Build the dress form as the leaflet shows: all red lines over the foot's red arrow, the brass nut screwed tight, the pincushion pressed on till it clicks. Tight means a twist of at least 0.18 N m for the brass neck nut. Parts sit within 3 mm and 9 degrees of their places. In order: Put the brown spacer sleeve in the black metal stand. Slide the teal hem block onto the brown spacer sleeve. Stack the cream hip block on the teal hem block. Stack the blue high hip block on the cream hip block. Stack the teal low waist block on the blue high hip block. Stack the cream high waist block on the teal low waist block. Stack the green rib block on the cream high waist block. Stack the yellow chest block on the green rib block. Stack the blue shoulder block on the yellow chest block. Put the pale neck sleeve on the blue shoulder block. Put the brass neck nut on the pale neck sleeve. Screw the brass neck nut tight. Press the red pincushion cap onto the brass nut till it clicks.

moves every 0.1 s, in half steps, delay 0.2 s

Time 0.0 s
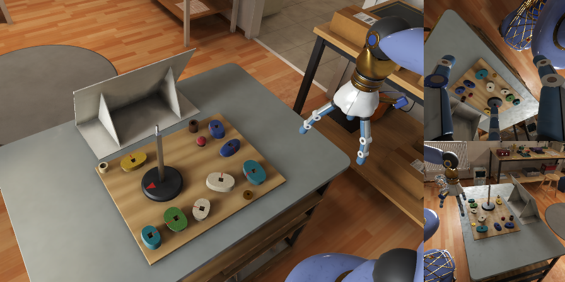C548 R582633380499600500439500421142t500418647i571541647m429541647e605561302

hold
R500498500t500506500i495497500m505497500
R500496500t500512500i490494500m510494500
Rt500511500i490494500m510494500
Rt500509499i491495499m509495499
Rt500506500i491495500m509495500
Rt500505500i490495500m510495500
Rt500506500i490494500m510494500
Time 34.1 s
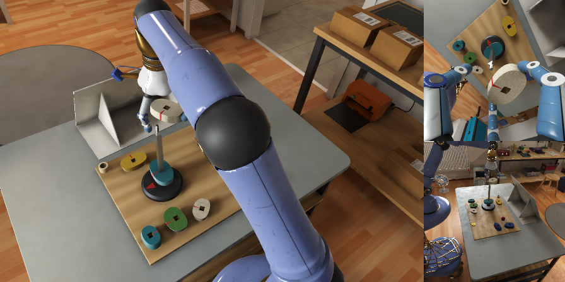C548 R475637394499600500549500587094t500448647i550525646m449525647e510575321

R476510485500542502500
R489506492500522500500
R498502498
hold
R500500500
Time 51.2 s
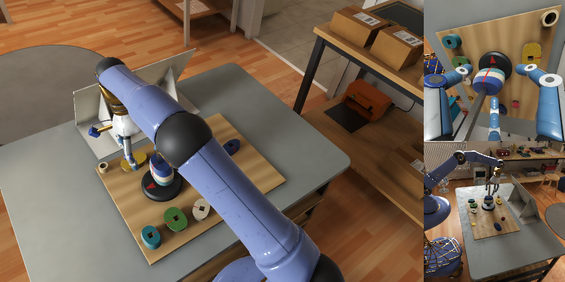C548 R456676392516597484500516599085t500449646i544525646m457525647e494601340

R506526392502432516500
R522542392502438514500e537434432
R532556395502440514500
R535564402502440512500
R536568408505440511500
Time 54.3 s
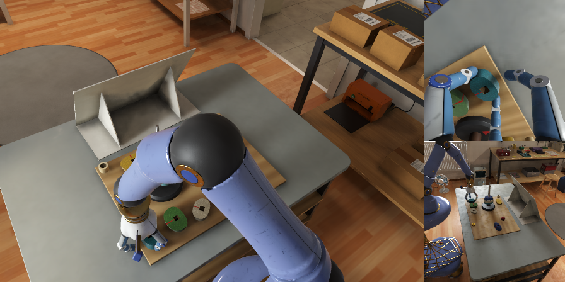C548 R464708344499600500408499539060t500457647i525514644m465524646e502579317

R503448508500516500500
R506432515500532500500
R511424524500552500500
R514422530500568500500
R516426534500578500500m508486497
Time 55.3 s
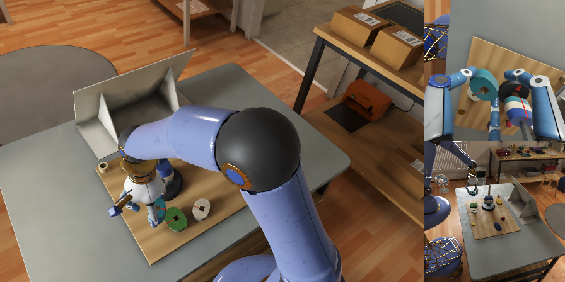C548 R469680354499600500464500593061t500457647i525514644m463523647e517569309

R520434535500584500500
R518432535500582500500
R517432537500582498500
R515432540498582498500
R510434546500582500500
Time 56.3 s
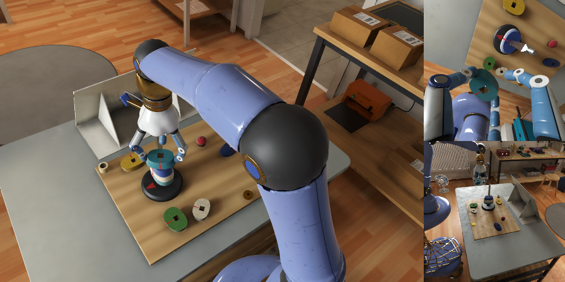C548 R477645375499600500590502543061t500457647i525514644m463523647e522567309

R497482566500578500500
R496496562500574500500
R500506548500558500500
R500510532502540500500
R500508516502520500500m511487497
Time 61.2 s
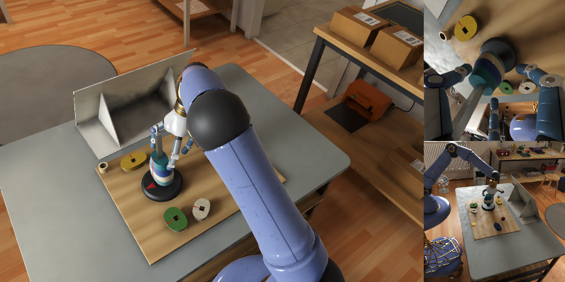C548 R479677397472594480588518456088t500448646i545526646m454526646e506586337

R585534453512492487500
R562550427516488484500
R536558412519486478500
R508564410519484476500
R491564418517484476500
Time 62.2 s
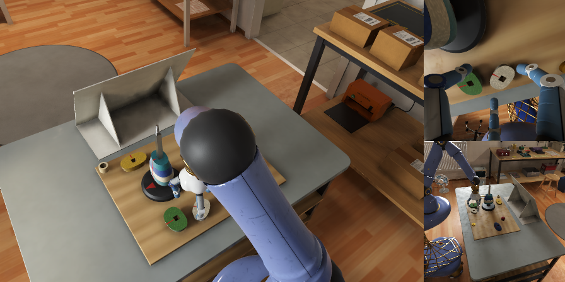C548 R497699371498600500596502474089t500448646i545526646m454526647e506577317

hold
hold
R500514500
R500528500
R502536500
R502534500t500503500i497498500m503499500
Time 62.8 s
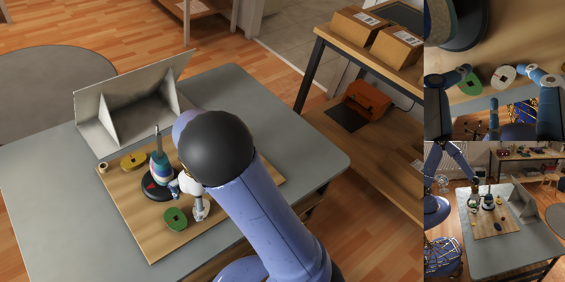C548 R497700371498600500596502474089t500448646i545526646m454526647e504578317

R500524500t500509500i493496500m507496500
R500512500t500512500i490494500m511494500
Rt500511500i490494500m510494500
Rt500501500i497498500m503499500
Rt500501499i493497499m507497499
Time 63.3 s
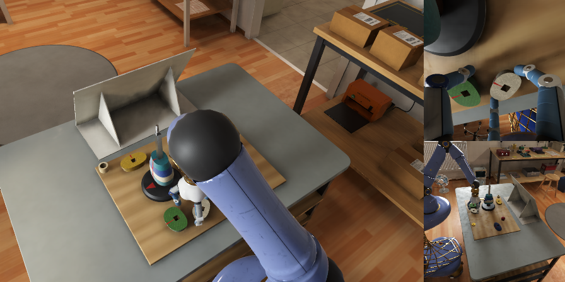C548 R497707371499600500596501474076t500455647i540523647m460523647e502581321

Rt500504499i489495498m511496498
Rm511495498
Ri489496498
hold
hold
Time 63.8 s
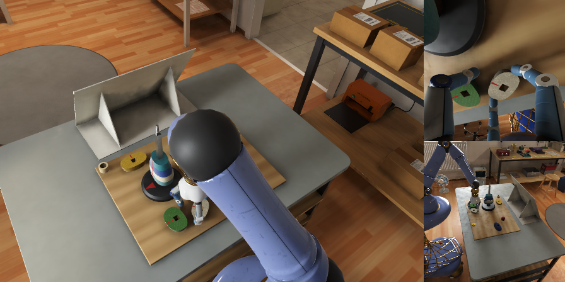C548 R497707371498600500596502474067t500462646i539519646m461519647e502581321

R500488500
R498472502
R497450504500496500500
R497432508500494500500
R492412513500488500500
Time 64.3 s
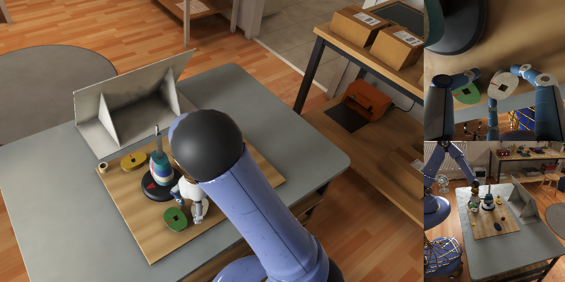C548 R497704371498600500596502474065t500463646i538518646m461518646e503580319

R487398521498482498500
R482388526498474498500
R478386527500470500500
R472384527500468500500
R470386526500468498500
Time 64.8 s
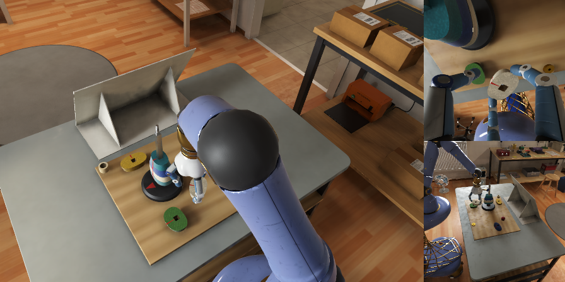C548 R495681375499600500599501487065t500464646i538518646m461518646e512572311

R464386526500466498500
R460390525498464500500
R452394526498460500500
R443404531500456500500
R431430533500454500500
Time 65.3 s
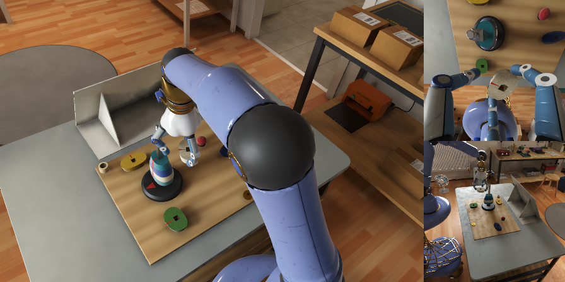C548 R487652381499600500599501516065t500464646i538518646m461518646e520568310

R425460534500456500500
R438492530498466500500
R457508521500478500500
R479510509500488502500
hold
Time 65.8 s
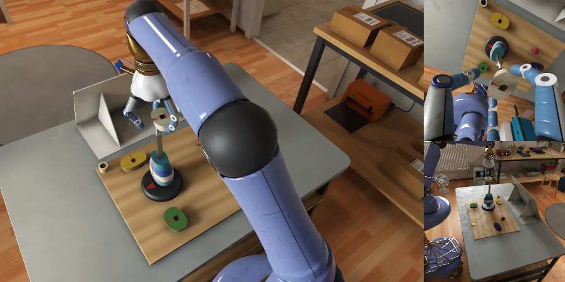C548 R471636389500600500586500551065t500464646i538518646m461518646e511574318

hold
R500500500
hold
hold
R498506500503500496500
R496514499503502494500
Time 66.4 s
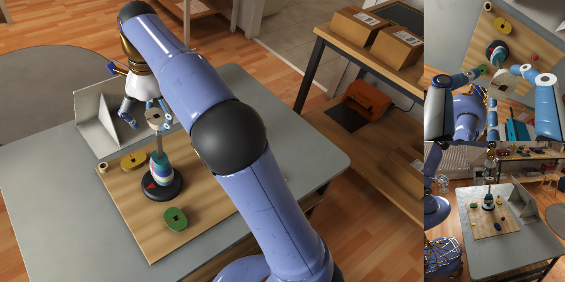C548 R469637390499600500583501555065t500464646i538518646m461518646e509576319

R496524499503502494500
R500532502501502494500
R500536500e484510496
R498534500
R500528500
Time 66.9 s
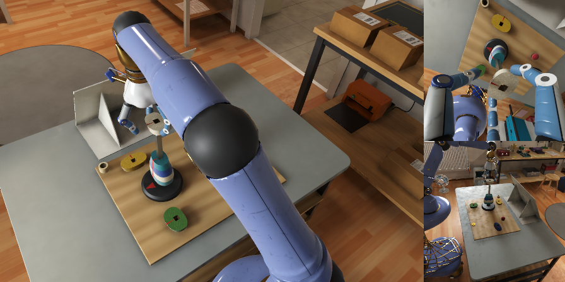C548 R468643390503600501584497554065t500464646i538518646m461518646e507577319

R502524500
R500528500
R498532498502500500500
R498538500507500491500
R498542500513500481500
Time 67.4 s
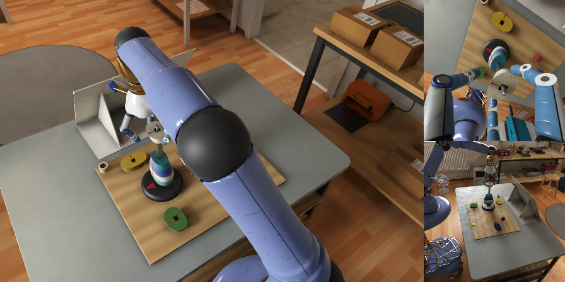C548 R468651390504600501584496554065t500464646i538518646m461518646e504579319

R496544497517500476500
R496544497518500474500
R496546497518500474500
R496548497515500476500
R498554498510500483500
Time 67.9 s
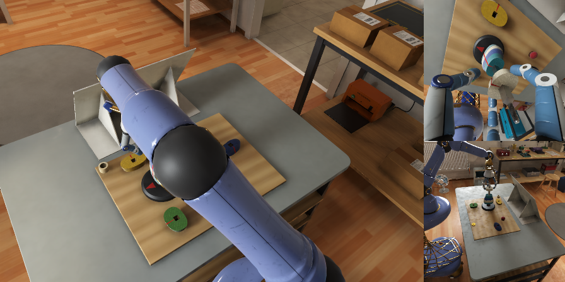C548 R468662390521597513582476552065t500464646i538518646m461518646e497583315

R500558500
R502542500
R500518500
R500504500
hold
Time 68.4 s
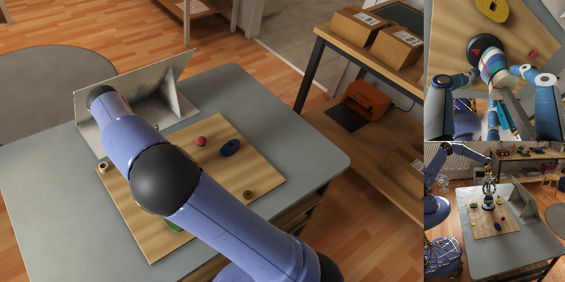C548 R467674390530594518579465550064t500464646i538517646m461518646e489591313

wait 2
Rt500499500i492499499m509499499
R500498500t500493501i498503500m503502500
R500496500t500487501i505507500m496506500
Rt500487501i507508501m494507500
Ri507508500m494508500
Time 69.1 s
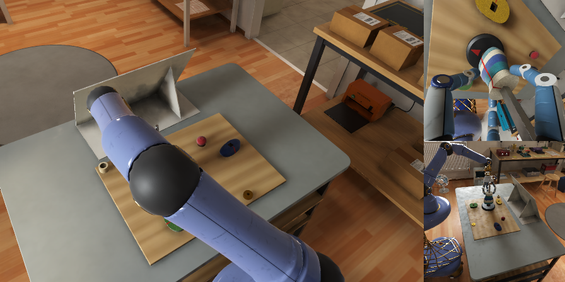C548 R467675390530594518579465550065t500463646i538517646m461518646e489591313

Rt500496500i504504500
Ri501501500m499502500
hold
R500498498t500497500i502501500m498501500
R493488493t500493500i506503500m495503500
R482476482500500502500
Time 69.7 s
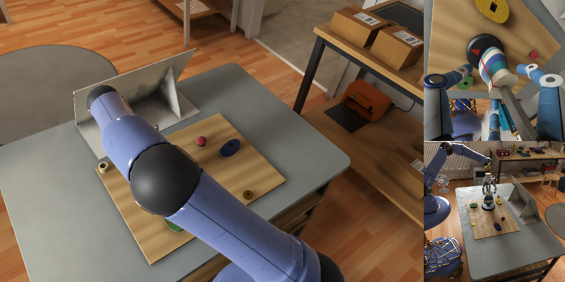C548 R467674390530594518579465550088t500449647i545526647m455527647e489591313

R466474455497500506500
R459486426495498509500
R481520411490496513500m499500500
R514552409488496517500
R545574421485496520500
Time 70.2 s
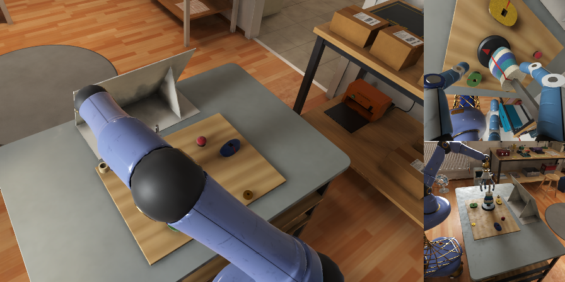C548 R461670381527595517580469551100t500442647i550529647m450529647e491588308

R563580436485496522500
R571584449485496524500
R568580457485494522500
R555564469488496517500
R539544481492498513500
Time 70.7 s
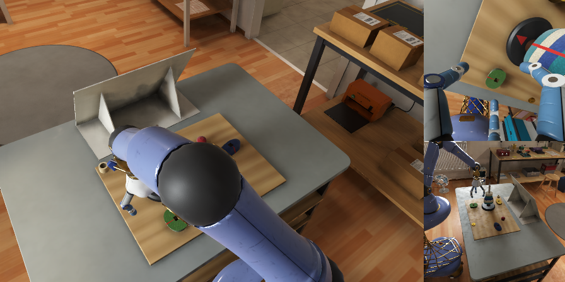C548 R471689362509599506581489557100t500442647i550529647m450529647e501578304

R519520490
R509506495
hold
hold
hold
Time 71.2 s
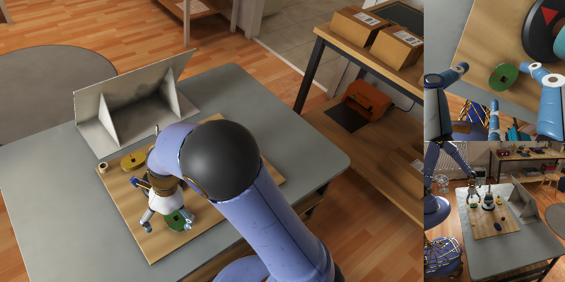C548 R480699357499600501581501559100t500442647i550529647m450529647e506575310

R500514500498500500500e485510504
R500528500
R500536502
R500534500t500503500i498499500m502499500
R500522500t500509500i493496500m507496500
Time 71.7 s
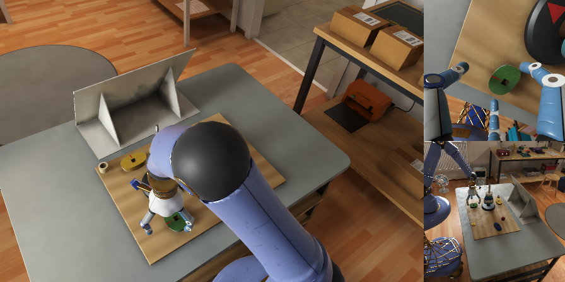C548 R480703357499600500581501559100t500442647i550529647m450529647e503577311

R500510500t500512500i490494500m510494500
Ri490494500m510494500
R500500500t500506500i499500500m500501500
Rt500504500i501502500m499502500
Rt500501500i495499500m505499500
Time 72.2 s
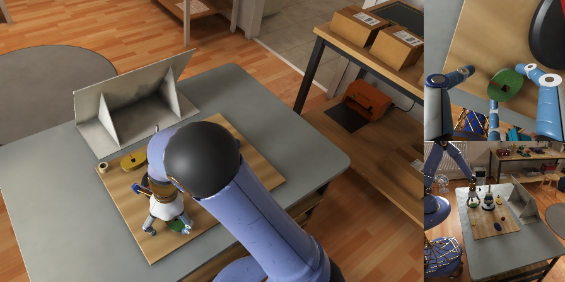C548 R480707357499600500581501559082t500453647i544524647m456524647e501580313

Rt500504499i490495499m510495499
Rt500506498i486492498m514492498
Rt500506499
hold
hold
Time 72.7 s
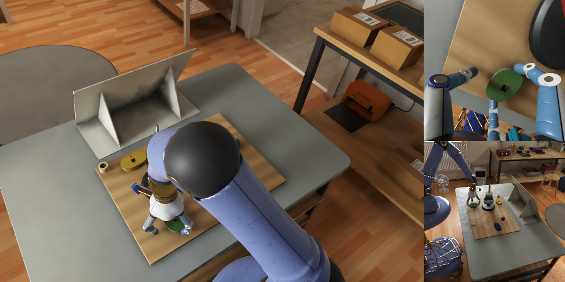C548 R479707357499600500581501559075t500460645i543521646m456522646e501580313

Rt500495501i494501500m506501500
R500498500m507501500
R500488500i492501501m508501501
R500472502i490501500m510501500
R497452506i489501500m511500500
R495434507i488500499m512499499
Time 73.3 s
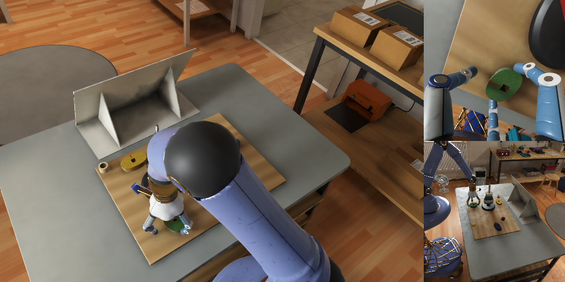C548 R479707357499600500581501559077t500458646i544521646m456522646e501579313

R488412515500502500500i487499499m513498499
R483398522500504500500i486498499m515498499
R478390527498506498500i485498498m516498498
R476388531i484497498m517497498
R474386529500504500500i483497498m517497498
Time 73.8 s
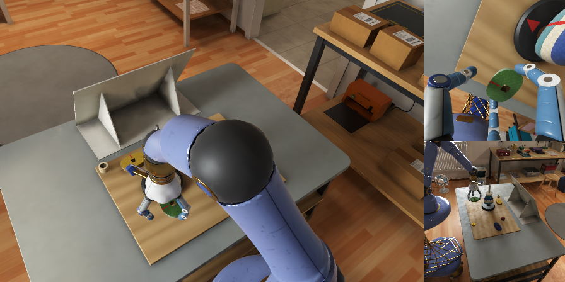C548 R477687360498600500581502558078t500457646i543524647m457523647e510572307

R474384527i482497498m518497498
R476386529500502500500i481496497m519497497
R477388535i480496497m520496497
R478392545i479496497m521496497
R480400558i478496496m522496496
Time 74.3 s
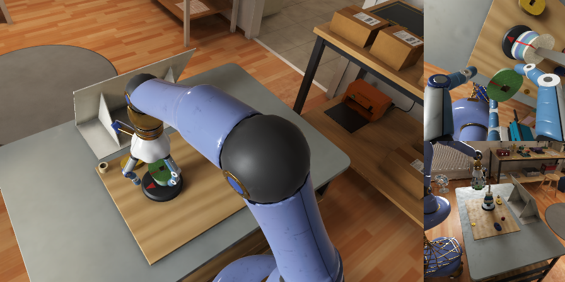C548 R472660366498600500583502556078t500457646i543523647m457523647e518568305

R486430575i477495496m523496496
R491464586i476495496m524496496
R496494574i475495495m525496495
R499510550i474495495m526495495
R501510524i473495495
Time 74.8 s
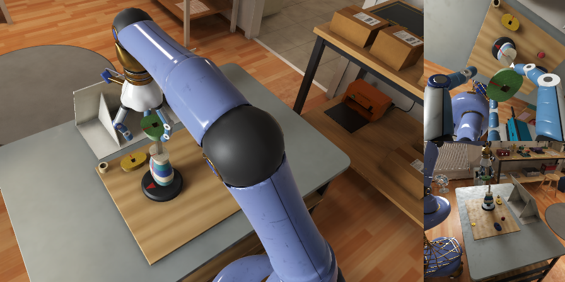C548 R468636383499600500583501555078t500457646i543523647m457523647e511573314

Ri472494494m527495494
Rm528495494
Ri471494494m529495493
Ri470494493m530495493
Ri469494493m530494493
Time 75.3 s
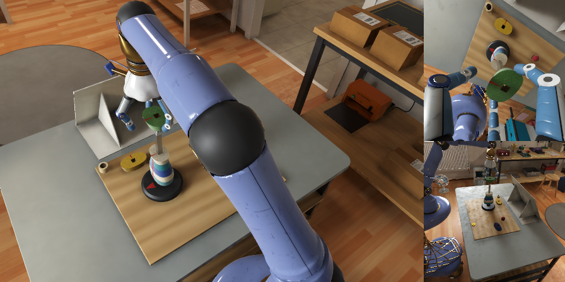C548 R468637389499600500583501555077t500457646i543523647m458523647e508576319

Ri468494493m531494493
Ri467494492m532494492
Ri466493492
R498506500500500498500i465493492m533494492
R498514498503500496500i464493491m534494491
R498526498503500496500i464493491m535494491
R498534498i463493490
R498536498500500498500i462493490m536494490
R500534500m537493490
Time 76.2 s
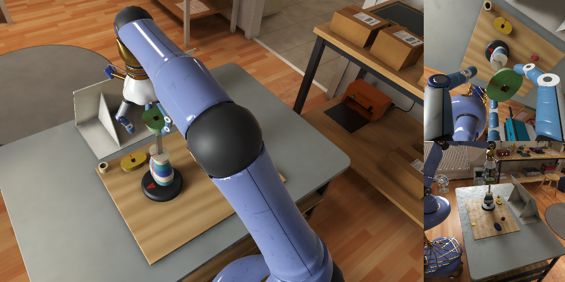C548 R468640389500600501583499555077t500457646i542522647m458522647e507576319

R500528500i461493489m538493489
R500524500i460493489
R500528500i459492488m539493488
R500536500502500498500m540493488e487510494
R500542500508500489500i458492487m541493488
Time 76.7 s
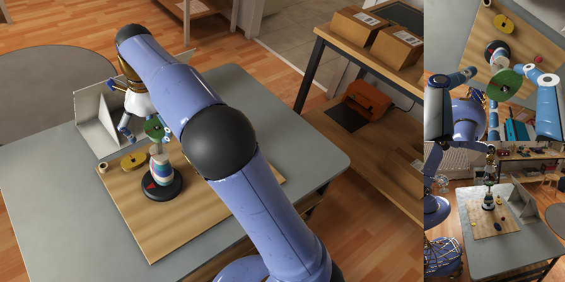C548 R467649389501600501583498555077t500457646i542522647m458522647e506577319

R498546498515500480500
R498546498517500476500i457492486m542492487
R498548498518500474500i456492486m543492486
R498550498515500476500
R498548498515500480500i455492485m544493486
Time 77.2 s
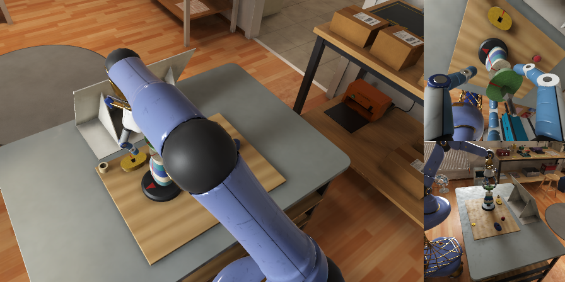C548 R467660389513599509582485555076t500457646i542522647m458522647e499582315

R500534500m544493485
R500516500503500496500i456493485
R500506500m545493485
Ri455493485
Ri455494485m545494485
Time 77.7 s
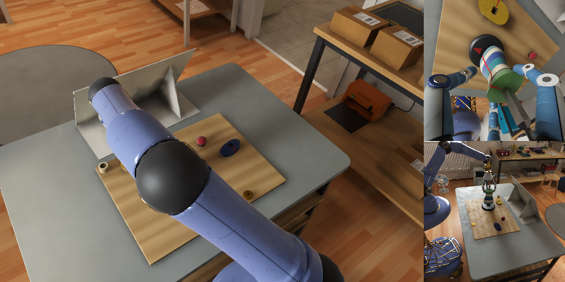C548 R467670389526595518579468552075t500457646i541522647m459522646e491588312

hold
Rt500495500i458496486m542496486
R502498500t500490500i462499489m538500489
R502496500t500487500i466503491m534503491
Ri467504492m533504492
Ri468504493m532504493
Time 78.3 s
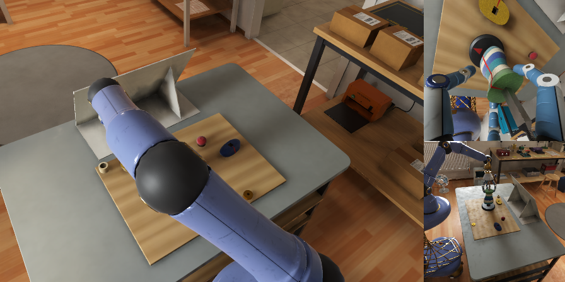C548 R467670389526595517579468552077t500454646i541522647m459522646e491588312

Ri470504493m530504493
Ri471504494m529505494
Ri472504494m527505495
Ri473504495m526505495
Ri474503496m524505496
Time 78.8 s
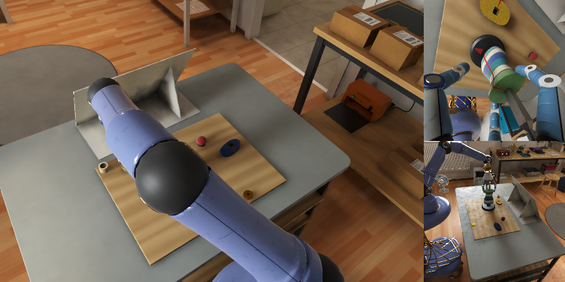C548 R467670389526595517579469552087t500443646i542527646m459526646e491588312

Ri476503496m522505496
Ri477502496m521505496
Ri478502496m519505497
Ri479502497m518505497
Ri480502497m516505498
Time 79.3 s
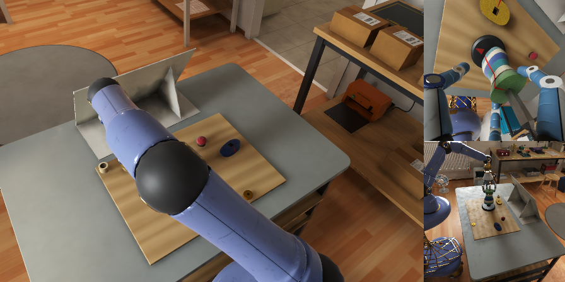C548 R467670389526595517579469552090t500443646i542530647m459527647e492588312

Ri481502497m515505498
Ri482502498m514505498
Ri483502498m513505499
Ri484502498m511505499
Ri486499499m510505499
Ri488498499m509505499
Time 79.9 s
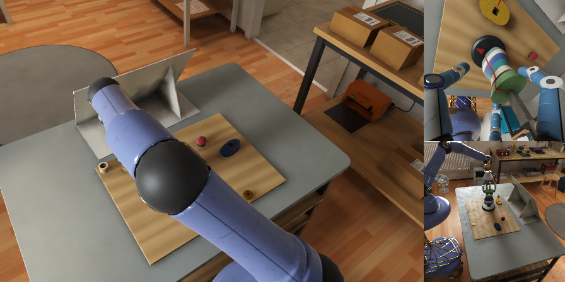C548 R467670389526595517579469552091t500443646i542532646m458529647e491588312

Ri489498499m509504499
R502498500i490498500m507504499
Ri490500499m506503499
Ri491500499m505502499
R502500498i493500500m504501500
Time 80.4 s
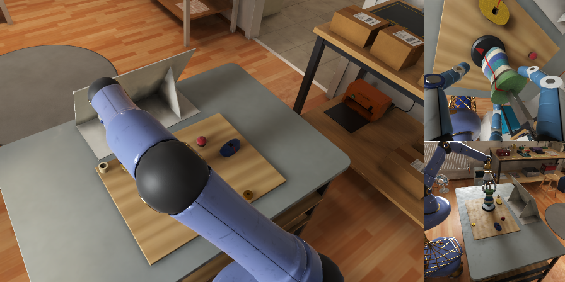C548 R467670389526595517579469552093t500443646i543531647m458533647e491588312

R500504498i494500500m503500500
R498506498i495500500m501500500
R498508498i496500500m500499500
R499508496t500497500i499501500m497500500
R497508496i501501500m496500500
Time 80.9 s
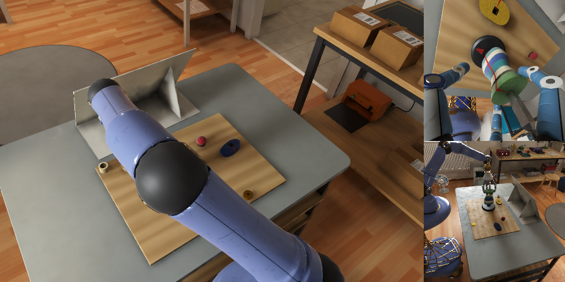C548 R467670389526595518579468552094t500443646i543532647m457534647e491588312

Ri502501500m493497500
Ri504498500m493497500
Ri505497500
Ri506498500
Ri505499500
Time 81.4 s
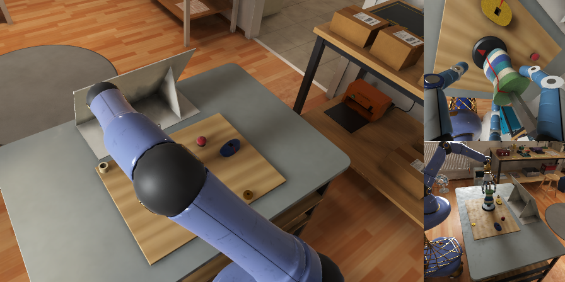C548 R466672388526595517579468552100t500440646i545532647m451531647e491589312

hold
R500498500
R493488495
R481484489500500502500
R460502483499500506500
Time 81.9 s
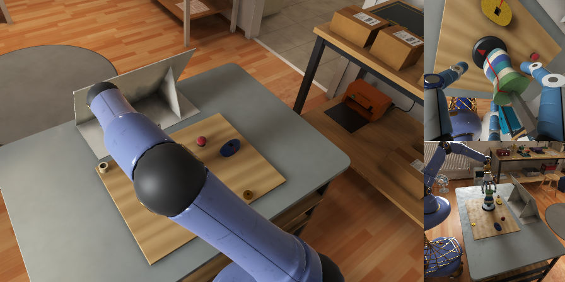C548 R466672388526595517579468552103t500440646i551530647m448530647e491589312

R440530484499498510500t500504500i498499500m502498500
R431556505496496514500t500510500i493496500m507495500
R431570531496496518500t500512500i490494500m510494500
R442574559495496522500t500509500i490494500m511494500
R452572572495496526500t500505500i496498500m505498500
